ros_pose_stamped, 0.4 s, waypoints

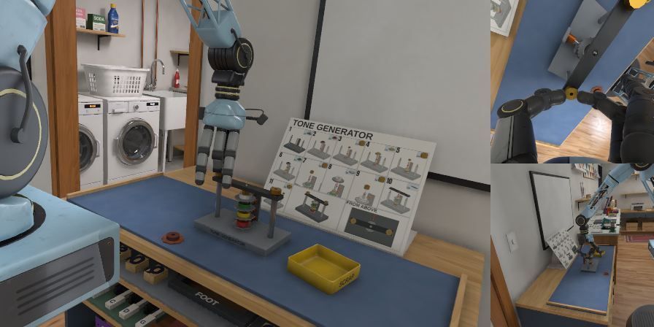R 622 48 153, -8 -4 -100, -90 -43 9, 17, tips 0 -22 158, 30 94 176, 0 18 160, -30 95 176. Camera -99 -438 411, 84 48 -26, 52 -85 9
pose: {position: {x: 0.6225, y: 0.0477, z: 0.1527}, orientation: {x: 0.844, y: -0.535, z: -0.022, w: 0.037}}
gripper: {position: 0.0169}
thumb: {thumb_x: 0.0000, thumb_y: -0.0223, thumb_z: 0.1578}
index: {index_x: 0.0303, index_y: 0.0942, index_z: 0.1764}
middle: {middle_x: 0.0000, middle_y: 0.0178, middle_z: 0.1603}
ring: {ring_x: -0.0303, ring_y: 0.0952, ring_z: 0.1758}

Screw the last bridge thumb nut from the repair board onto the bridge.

pose: {position: {x: 0.6232, y: 0.0472, z: 0.1526}, orientation: {x: 0.743, y: -0.668, z: -0.028, w: 0.033}}
gripper: {position: 0.0143}
thumb: {thumb_x: 0.0000, thumb_y: -0.0233, thumb_z: 0.1579}
middle: {middle_x: 0.0000, middle_y: 0.0169, middle_z: 0.1603}
ring: {ring_x: -0.0303, ring_y: 0.0950, ring_z: 0.1759}
